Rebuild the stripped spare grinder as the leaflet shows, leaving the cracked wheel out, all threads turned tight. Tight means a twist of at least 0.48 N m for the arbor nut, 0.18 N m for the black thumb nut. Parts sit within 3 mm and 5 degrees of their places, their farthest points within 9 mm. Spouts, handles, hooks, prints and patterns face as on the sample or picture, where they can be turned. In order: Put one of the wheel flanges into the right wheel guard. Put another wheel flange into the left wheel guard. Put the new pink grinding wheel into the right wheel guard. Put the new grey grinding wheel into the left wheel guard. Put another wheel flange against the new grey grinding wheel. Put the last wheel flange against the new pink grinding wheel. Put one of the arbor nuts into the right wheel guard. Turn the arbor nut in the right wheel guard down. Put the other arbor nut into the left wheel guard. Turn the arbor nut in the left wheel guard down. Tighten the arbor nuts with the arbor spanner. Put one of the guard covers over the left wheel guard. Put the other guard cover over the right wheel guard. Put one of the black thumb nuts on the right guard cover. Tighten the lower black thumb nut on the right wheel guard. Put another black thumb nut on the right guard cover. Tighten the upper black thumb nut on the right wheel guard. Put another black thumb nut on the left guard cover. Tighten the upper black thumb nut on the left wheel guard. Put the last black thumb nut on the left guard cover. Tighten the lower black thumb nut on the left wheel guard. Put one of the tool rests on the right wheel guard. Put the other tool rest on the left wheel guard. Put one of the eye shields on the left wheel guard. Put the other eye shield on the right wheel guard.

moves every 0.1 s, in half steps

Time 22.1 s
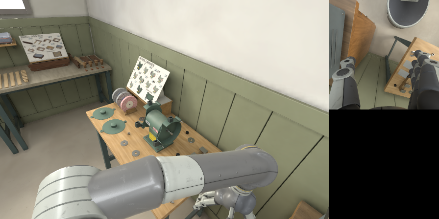C536 R558657314500600500416500554152t500408676i530590678m500590678r470590678e466573281

hold
R500494500
R500482500e500482500
R500466500e500464500
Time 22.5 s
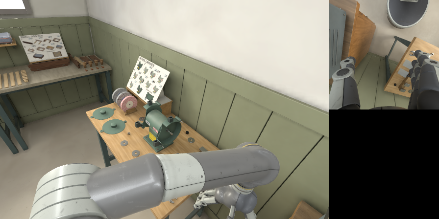C536 R558653314500600500416500554152t500408676i530590678m500590678r470590678e466571281

R500454500e500456500
R500450500e500458500
R500452500e500458500
R500458500e500458500
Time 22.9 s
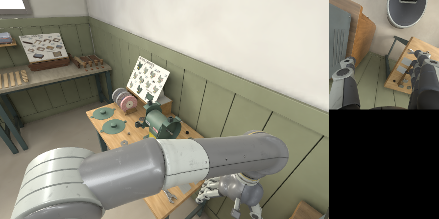C536 R558644314500600500416500554152t500408676i530590678m500590678r470590678e466562281

R500464500e500458500
R500476500e503462501
hold
hold
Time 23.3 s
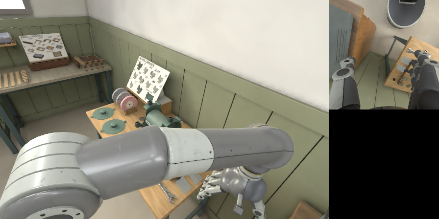C536 R558639314500600500416500554152t500408676i530590678m500590678r470590678e467554281

hold
hold
hold
B500500501
B500500505
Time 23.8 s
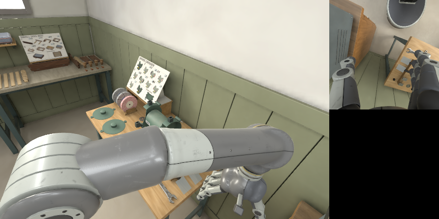C536 R558639314500600500416500554152t500408676i530590678m500590678r470590678e467555281

B501500513
B502500522
B502500531
R498500501 B502500538
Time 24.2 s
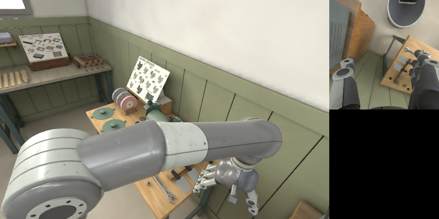C536 R555639322500600500413500549152t500408676i530590678m500590678r470590678e466555284

R498498501 B503500545
B504500551
R499500503 B504500558
B504500564
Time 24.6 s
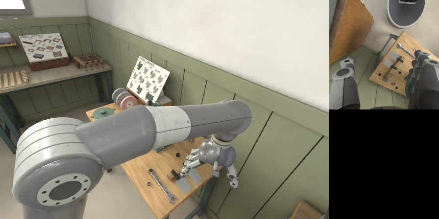C536 R545639342500600500406500535152t500408676i530590678m500590678r470590678e463555290

B504500569
B505500572
B505500576
B505500579
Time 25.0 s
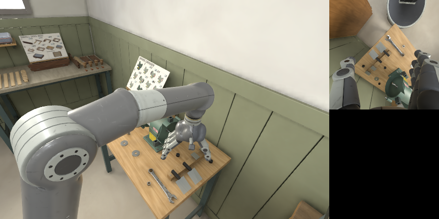C536 R526639367500600500401500513152t500408676i530590678m500590678r470590678e457555298

R498500500 B505500580
B506500581
B506500582
B505500581
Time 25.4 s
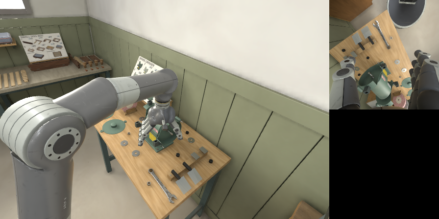C536 R498639389500600500401500488152t500408676i530590678m500590678r470590678e448555305

B505500580
B505500577
B505500573
B505500569
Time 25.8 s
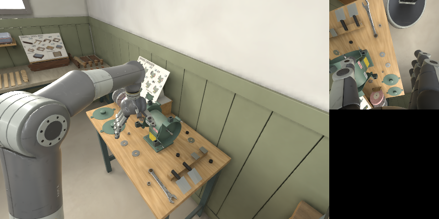C536 R467639403500600500406500465152t500408676i530590678m500590678r470590678e439555309

B505500565
B504500559
B503500553
R503498499 B503500546
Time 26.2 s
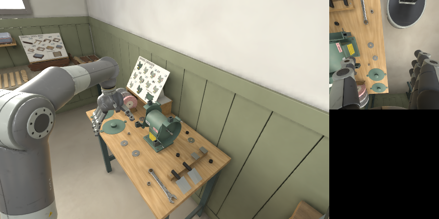C536 R444639408500600500413500450152t500408676i530590678m500590678r470590678e431555311

B503500539
B503500531
B502500523
R503500499 B501500514
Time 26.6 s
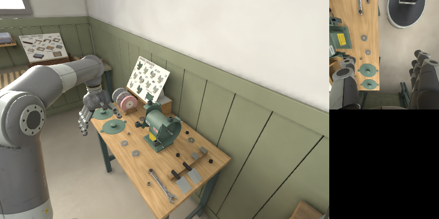C536 R428638409500600500419500441152t500408676i530590678m500590678r470590678e426555312

B500500506
B504500501
B512500499
B523500499
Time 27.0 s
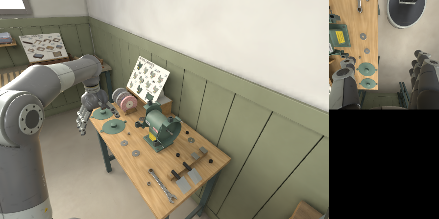C536 R426638411500600500420500439152t500408676i530590678m500590678r470590678e425555313

B533500501
B541500501
B549500501
B556500501
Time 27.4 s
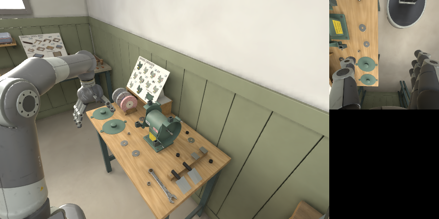C536 R415638425500600500420500440152t500408676i530590678m500590678r470590678e414555327

B561500501
B564500500
B566500499
B567500499
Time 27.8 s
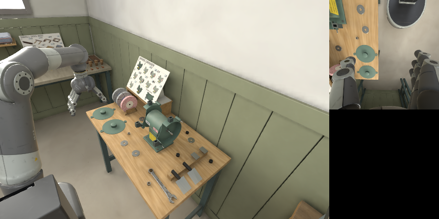C536 R398638447500600500420500440152t500408676i530590678m500590678r470590678e397555350

B566500499
B563500499
B559500500
B553500500
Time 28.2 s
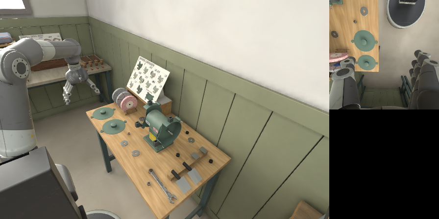C536 R381639470500600500420500440152t500408676i530590678m500590678r470590678e380555372

B546500500
B538500499
B529500499
B519500500
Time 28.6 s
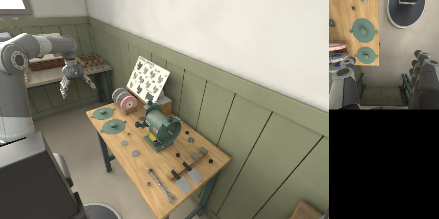C536 R371639484500600500420500440152t500408676i530590678m500590678r470590678e370555386

B509500500
B502500497
B500500492
B501500484
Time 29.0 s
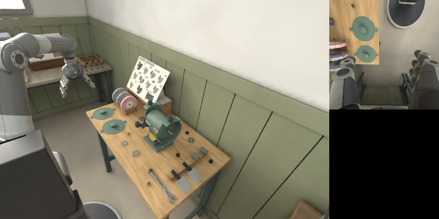C536 R370638485500600500420500440152t500408676i530590678m500590678r470590678e369555388

B501500477
R502500501 B501500471
B502500466
R503500499 B502500460
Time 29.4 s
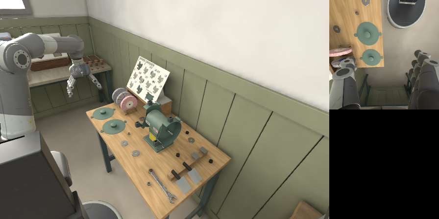C536 R382638486500600500415500447152t500408676i530590678m500590678r470590678e372555389

B502500454
B503500448
B503500443
B503500439
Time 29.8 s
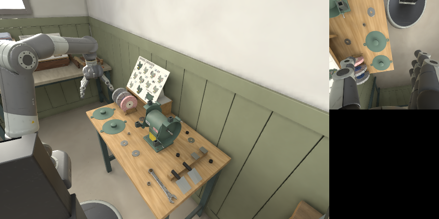C536 R402639484500600500408500461152t500408676i530590678m500590678r470590678e377555390

B503500434
R503500499 B504500430
B504500427
B504500424
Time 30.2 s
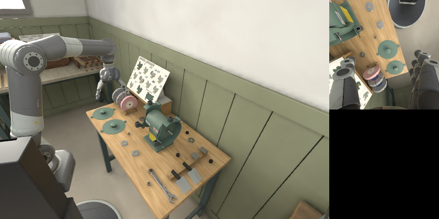C536 R430639476500600500402500482152t500408676i530590678m500590678r470590678e385555390

B504500421
B504500419
B504500418
B504500417
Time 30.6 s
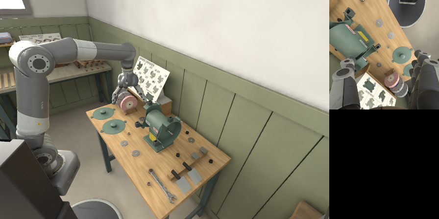C536 R458639460500600500400500506152t500408676i530590678m500590678r470590678e393555387

B504500417
B504500417
B504500418
B504500419
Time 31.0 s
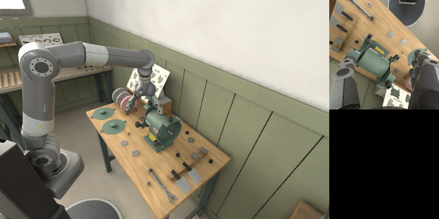C536 R483639437500600500405500531152t500408676i530590678m500590678r470590678e401555383

B504500421
B504500424
B504500427
B504500430
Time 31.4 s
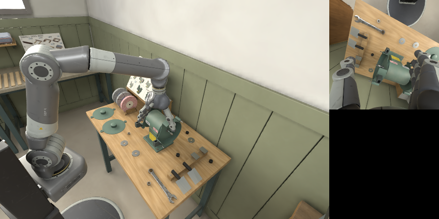C536 R499639410500600500415500553152t500408676i530590678m500590678r470590678e408555377

B504500434
B504500438
B503500443
B502500449
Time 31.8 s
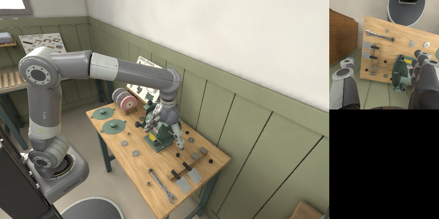C536 R508639386500600500427500568152t500408676i530590678m500590678r470590678e412555371

R499500501 B502500455
B502500461
B502500467
B502500473
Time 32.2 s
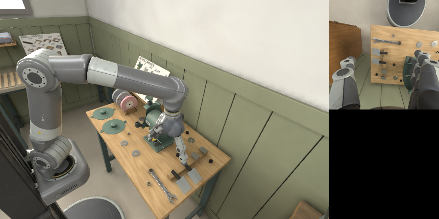C536 R511639371500600500436500577152t500408676i530590678m500590678r470590678e413555367

B502500479
B501500486
R500498503 B500500492
hold
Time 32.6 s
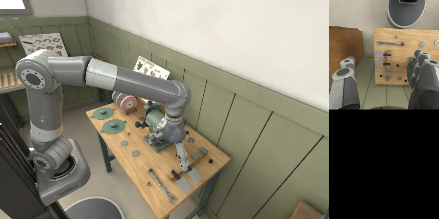C536 R512639364500600500440500580152t500408676i530590678m500590678r470590678e414555365

R499500502
hold
hold
hold
E500508
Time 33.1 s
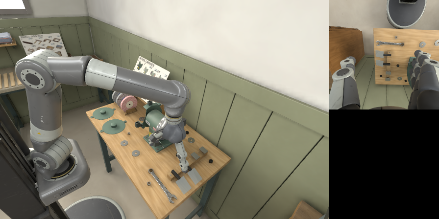C536 R511639364500600500440500580152t500408676i530590678m500590678r470590678e414555365

E499529
E499551
E499560
E499546
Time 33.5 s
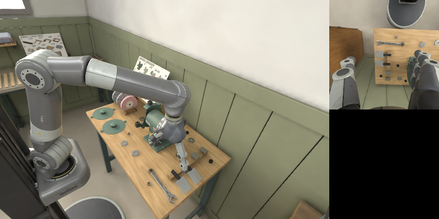C536 R511639365500600500440500580152t500408676i530590678m500590678r470590678e414555365

hold
hold
hold
hold
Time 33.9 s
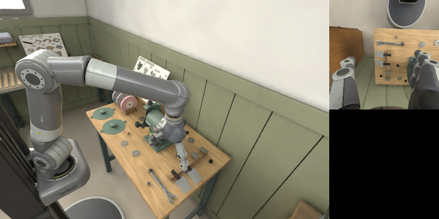C536 R511639365500600500440500580152t500408676i530590678m500590678r470590678e414555365

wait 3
Ri500504498r500504498
Ri500515493r500515493
Ri500522489r500522489
Ri500523487r500523487
Ri500518488r500518488
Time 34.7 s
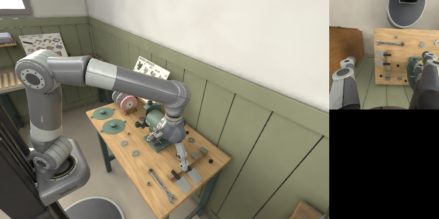C536 R511639365500600500440500580152t500407676i530610669m500590678r470610668e414555365

Ri500511491r500511491
Ri500508493r500508493
Ri500505496r500505496
Rt500503500i500506494m500498500r500506494
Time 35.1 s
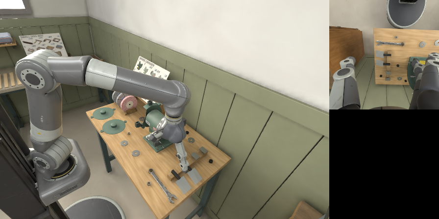C536 R511639365500600500440500580152t500407676i530619662m500590678r470619662e414555365

R494500505t500511500m500489500
R488502514t500512500i500503497m500488500r500503497
R475520529498504499500t500511499m500489499
R462546544498508499500t500509499m500490499
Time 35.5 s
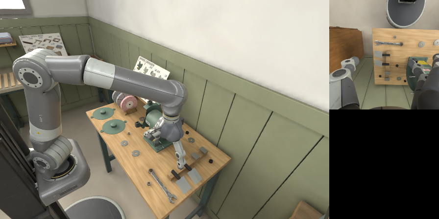C536 R509641368500600500441500580135t500419676i530625657m500578678r470625657e411554366

R453562553497512498500t500507500m500489500
R450570558495516497500t500506500m500488500
R449570559495518497500t500506500m500488500
R449570559495520497500t500507500m500488500
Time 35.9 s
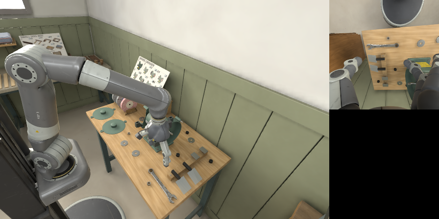C536 R498655380502600496450505587115t500426676i530625657m500564678r470625657e405552369

R450572560497520498500t500508500m500488500
R452572561498518499500t500508500m500488500
R455572561498518499500t500509500m500488499
R455570561498518499500t500509499m500488493
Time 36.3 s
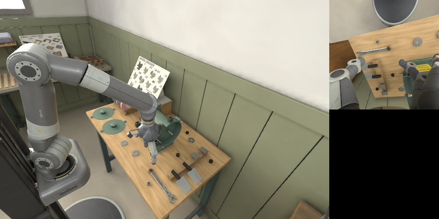C536 R487672393503600493464508593092t500435676i530625657m500550678r470625657e404552372

R456570562501516498500t500510500m500488488
R457572565503514500500t500510500m500489485
R458572563504514501500t500510500m500496493
R459572564504512501500t500510499m500497494
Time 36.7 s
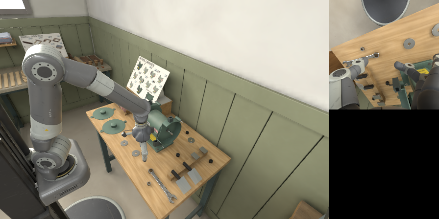C536 R477688407502600493476507597068t500445676i530625657m500536664r470625657e411554375

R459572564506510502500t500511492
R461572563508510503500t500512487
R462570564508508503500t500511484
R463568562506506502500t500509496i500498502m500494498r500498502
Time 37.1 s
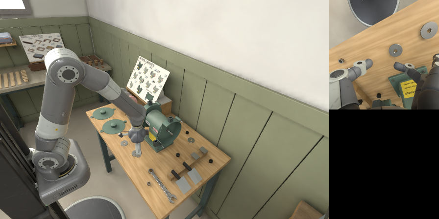C536 R469704422500600496483504598052t500459665i530625657m500535661r470625657e422558382

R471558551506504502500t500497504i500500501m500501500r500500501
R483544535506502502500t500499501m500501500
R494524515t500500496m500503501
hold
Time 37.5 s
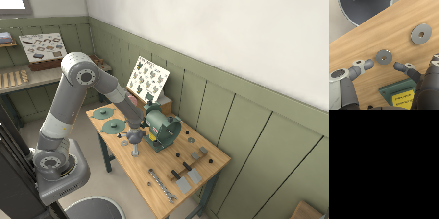C536 R464714430499600499485501599050t500461664i530624658m500535661r470624658e430563388

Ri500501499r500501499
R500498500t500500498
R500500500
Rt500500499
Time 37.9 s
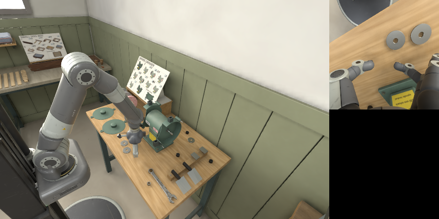C536 R464714430499600500485500599049t500463659i530623658m500535661r470623658e430563388

hold
R501490496498504499500
R502478490497510498500
R496476478497518498500
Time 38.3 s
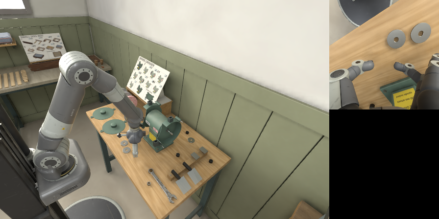C536 R464712429500600498488501599049t500462659i530623658m500535661r470623658e427561388

R487484466496526499500
R469496481496530499500
R454506509497532498500
R445508532498532499500
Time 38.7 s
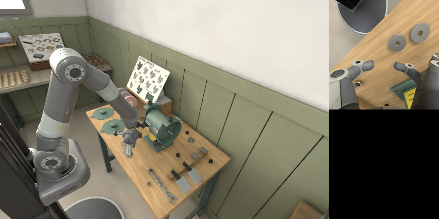C536 R458710426500600496511504599049t500462659i530623658m500535661r470623658e421559388

R447504544503532500500
R461510538506526502500
R478518528506518502500
R492516519503510502500
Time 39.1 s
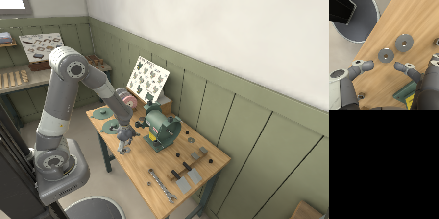C536 R449713434500600499530501595049t500462659i530623658m500535661r470623658e420559392

hold
hold
hold
hold
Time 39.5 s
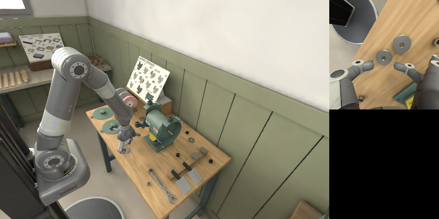C536 R449714435499600499532501595049t500462659i530623658m500535661r470623658e421560393

R497510500
R494520501
R494526501
R497524500
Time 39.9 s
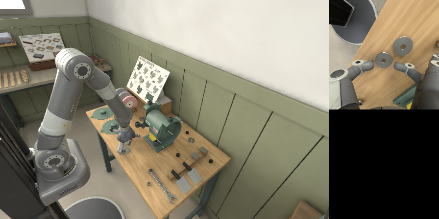C536 R448717435499600499532501595049t500462659i530623658m500535661r470623658e423562396

R500520500
R500516500
R500510500
hold
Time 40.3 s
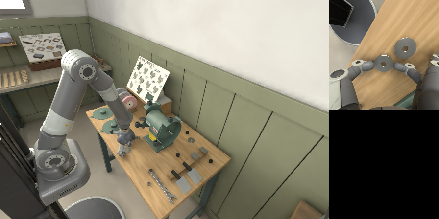C536 R448721435499600499532501595049t500462659i530623658m500535661r470623658e425563398

hold
Rt500505499m500495500
hold
hold
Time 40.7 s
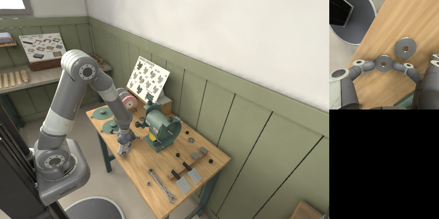C536 R448721435499600499532501595044t500465659i530623658m500532661r470623658e425563398

Rt500498500m500499499
Rt500500499i500499500m500495498r500499500
Rt500501500i500496503m500494498r500497503
Rt500502499i500495504r500495504
Ri500496503r500496503
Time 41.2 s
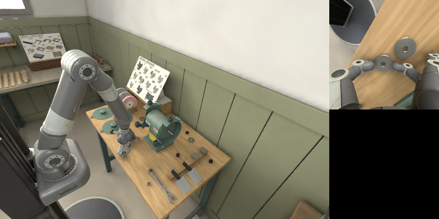C536 R448721435499600500532501595043t500464659i530618663m500530660r470620661e425563398

Rt500503498i500497502r500495504
Rt500504498i500496503m500495499r500492506
Ri500495503m500494498r500492506
R500492500499500502500t500505498i500496503m500493497r500492506
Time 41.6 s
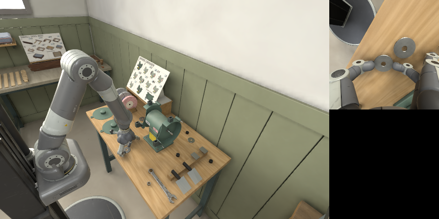C536 R448720435499600501532499595043t500464658i530614666m500530660r470616665e425563397

R500478497i500496503m500492497r500493505
R500470493498506503500t500506498m500491497r500494504
R500470490499520504500i500501499m500490496r500497502
R500472486501530506500i500501500r500497502
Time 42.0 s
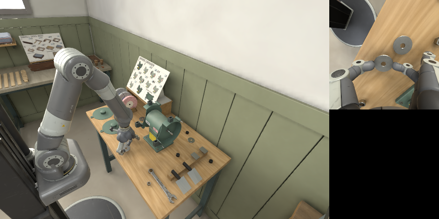C536 R448715434497600501538500592043t500464658i530608670m500530660r470608670e422560393

R500476483501536508500r500496502
R500478483503538510500
R501478481503536510500i500499501
R501478481500536510500i500496503r500496502
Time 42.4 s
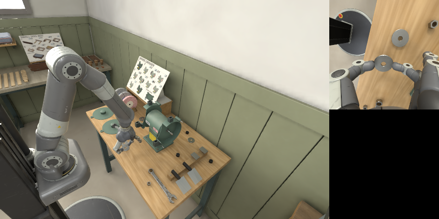C536 R448710430492600505562501578043t500464658i530608670m500530660r470604672e418558387

R501478481500536510500
R500480483500536510500i500499500r500495502
R500480483500536510500i500502498r500496502
R501480481500536510500
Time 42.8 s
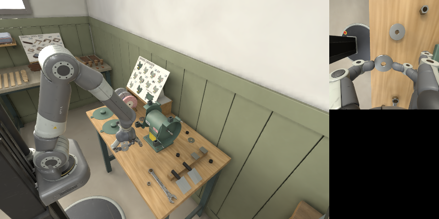C536 R448705426486599508581507558043t500464658i530603673m500530660r470599675e415556383

R501480481500536510500r500496502
R502480484500536510500
R503480485501536513500
R505480486499534512500
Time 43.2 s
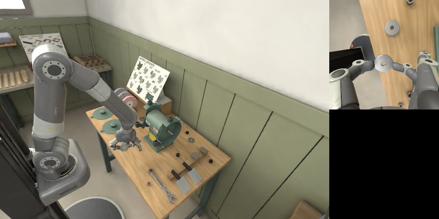C536 R448701423481597513593514533043t500464658i530602674m500530660r470595676e412555380

R508480486499534512500
R506480487498536513500
R506480487498536513500
R508480489498534513500
